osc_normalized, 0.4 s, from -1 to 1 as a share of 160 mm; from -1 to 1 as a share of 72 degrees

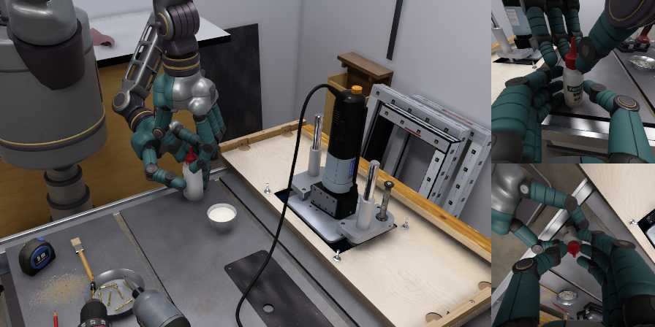R 253 -546 136, 2 0 -100, 69 -72 2, 26, tips 0 -27 232, 37 22 234, 0 27 235, -37 22 234. L 253 -534 56, 12 -97 -22, -99 -13 0, 42, tips 0 36 231, 37 -32 235, 0 -34 235, -37 -33 235. Camera -160 -1502 809, 43 71 -56, 86 -51 1

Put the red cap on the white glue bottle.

[-0.002, 0.007, -0.003, 0.002, 0.001, -0.613, 0.90, 0.000, 0.000, 0.000, 0.000, 0.007, -0.001, 0.000, 0.000, 0.000, 0.000, 0.000, 0.000, 0.000, 0.000, 0.000, 0.000, 0.000, 0.000, 0.73, 0.000, 0.000, 0.000, 0.000, 0.000, 0.000, 0.000, 0.000, 0.000, 0.000, 0.000, 0.000]
